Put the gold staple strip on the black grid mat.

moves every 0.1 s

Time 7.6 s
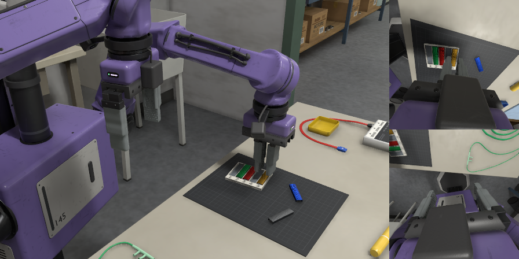C528 R477577390500600500462500408094e406552357 L537619422500600500584500446016e465558465

L500507499500492500500
L500503500
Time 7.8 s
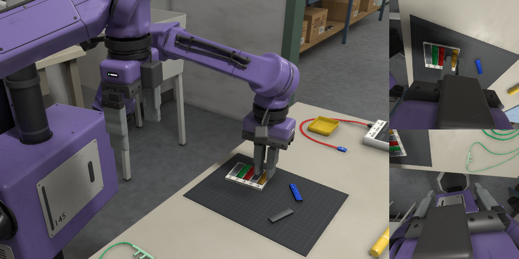C528 R477577390500600500462500408094e406552357 L537620422500600500587500450016e465558464

hold
hold
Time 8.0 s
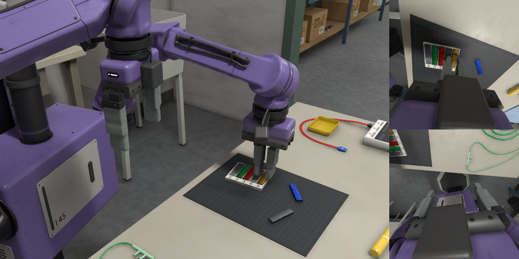C528 R477577390500600500462500408094e406552357 L537620422500600500587500451016e465558464

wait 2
L500502501
L500504501
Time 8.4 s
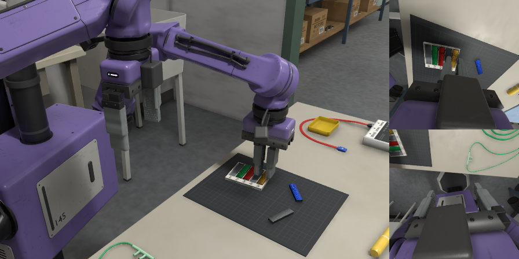C528 R477577390500600500462500408094e406552357 L537620422500600500587500450016e465558464

L500506501
L500506500
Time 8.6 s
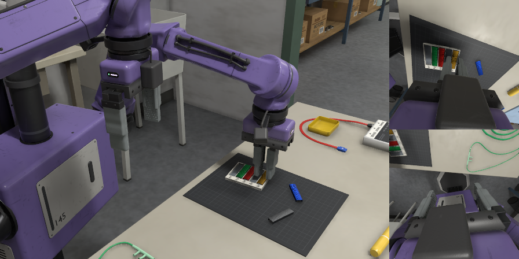C528 R477577390500600500462500408094e406552357 L537621422500600500587500450016e465558464

L500505500
L500504500
